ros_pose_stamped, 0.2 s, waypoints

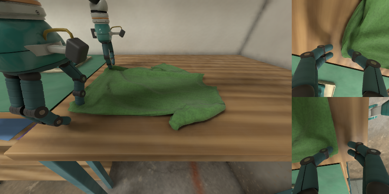R 342 161 31, 3 4 -100, -99 16 -2, 36, tips 0 -28 145, 12 26 146, -12 26 147. L 644 166 34, 3 1 -100, -98 -22 -3, 37, tips 0 28 146, 12 -27 147, -12 -26 147. Base. Head 0 36. Camera 189 0 168, 81 0 -58, 0 -100 0
right_pose: {position: {x: 0.3419, y: 0.1608, z: 0.0308}, orientation: {x: -0.646, y: 0.763, z: 0.005, w: 0.022}}
right_gripper: {position: 0.0365}
right_thumb: {thumb_x: 0.0000, thumb_y: -0.0275, thumb_z: 0.1454}
right_index: {index_x: 0.0115, index_y: 0.0259, index_z: 0.1465}
right_middle: {middle_x: -0.0115, middle_y: 0.0262, middle_z: 0.1466}
left_pose: {position: {x: 0.6435, y: 0.1655, z: 0.0335}, orientation: {x: -0.780, y: 0.626, z: -0.010, w: 0.012}}
left_gripper: {position: 0.0369}
left_thumb: {thumb_x: 0.0000, thumb_y: 0.0275, thumb_z: 0.1455}
left_index: {index_x: 0.0115, index_y: -0.0266, index_z: 0.1468}
left_middle: {middle_x: -0.0115, middle_y: -0.0263, middle_z: 0.1468}
base: {forward: 0.0000, left: 0.0000, turn_left: 0.000}
head: {pan: 0.002, tilt: 0.621}

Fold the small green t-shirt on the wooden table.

right_pose: {position: {x: 0.3419, y: 0.1608, z: 0.0342}, orientation: {x: -0.646, y: 0.763, z: 0.005, w: 0.022}}
right_gripper: {position: 0.0368}
right_thumb: {thumb_x: 0.0000, thumb_y: -0.0281, thumb_z: 0.1452}
right_index: {index_x: 0.0115, index_y: 0.0262, index_z: 0.1470}
right_middle: {middle_x: -0.0115, middle_y: 0.0266, middle_z: 0.1464}
left_pose: {position: {x: 0.6434, y: 0.1656, z: 0.0364}, orientation: {x: -0.780, y: 0.625, z: -0.010, w: 0.013}}
left_gripper: {position: 0.0364}
left_thumb: {thumb_x: 0.0000, thumb_y: 0.0280, thumb_z: 0.1457}
left_index: {index_x: 0.0115, index_y: -0.0265, index_z: 0.1468}
left_middle: {middle_x: -0.0115, middle_y: -0.0259, middle_z: 0.1467}
base: {forward: -0.0001, left: 0.0000, turn_left: 0.000}
head: {pan: 0.003, tilt: 0.620}
